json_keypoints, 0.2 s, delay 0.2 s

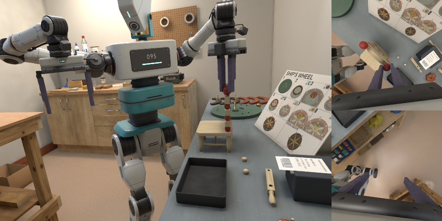R 284 -389 246, 0 0 -100, 0 -100 0, 128. L 509 116 249, 0 0 -100, 99 15 0, 26. Base. Camera 1086 -444 392, -86 45 -25, 48 87 -9
{"right": {"points": [284.2, -388.8, 366.1, 284.2, -314.9, 246.1, 284.3, -462.9, 246.2]}, "left": {"points": [508.9, 116.0, 369.4, 531.6, 119.4, 249.4, 486.4, 112.4, 249.4]}, "base": [0.0, 0.0, 0.000]}

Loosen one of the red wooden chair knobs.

{"left": {"points": [508.7, 115.7, 369.3, 535.0, 125.2, 249.3, 482.7, 106.0, 249.3]}, "base": [-0.2, -0.1, 0.000]}
